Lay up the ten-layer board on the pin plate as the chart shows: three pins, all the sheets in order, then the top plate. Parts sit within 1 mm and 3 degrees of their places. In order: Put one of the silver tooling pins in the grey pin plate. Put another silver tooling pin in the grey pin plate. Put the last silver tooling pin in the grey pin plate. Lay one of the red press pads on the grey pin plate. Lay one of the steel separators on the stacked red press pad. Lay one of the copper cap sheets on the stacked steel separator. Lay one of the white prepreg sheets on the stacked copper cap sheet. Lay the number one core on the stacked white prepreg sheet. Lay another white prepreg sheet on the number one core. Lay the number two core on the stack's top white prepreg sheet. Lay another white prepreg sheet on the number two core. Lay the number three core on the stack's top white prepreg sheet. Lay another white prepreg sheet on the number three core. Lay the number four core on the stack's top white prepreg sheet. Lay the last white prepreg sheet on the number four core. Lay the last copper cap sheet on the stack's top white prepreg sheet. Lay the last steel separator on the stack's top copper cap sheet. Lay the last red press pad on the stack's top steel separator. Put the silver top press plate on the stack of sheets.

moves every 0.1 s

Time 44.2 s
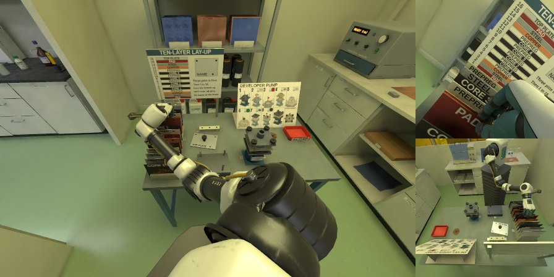C546 R444624408498595532492468594000t515541623i520553625m505553625r487554622l473550609e494617312 E448546

R500477496492497499500
R501473491500497499500
R504476485509498499500
R507482481515499500500i499479489r500498499
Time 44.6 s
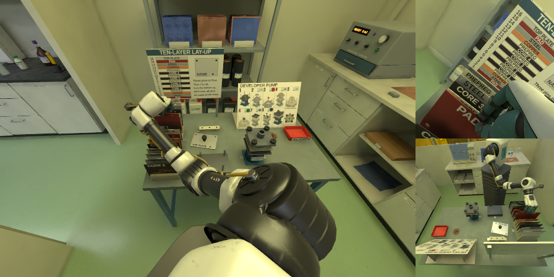C546 R444614405498595531488469594000t516541623i520553625m505552624r488551620l473550609e493615313 E448546

R510488480517499501500
R511490482518499501500
R513491483519499500500
R516491483518499500500
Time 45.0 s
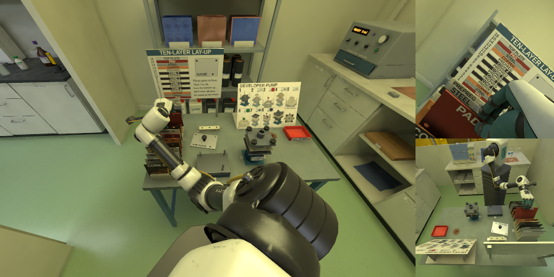C546 R449610398496584555487445583000t516541623i521553625m505552624r487551621l473550609e501625303 E448546

R521491483518499500500
R526491483519500501500
R531493482518501501500
R534495480517502501500
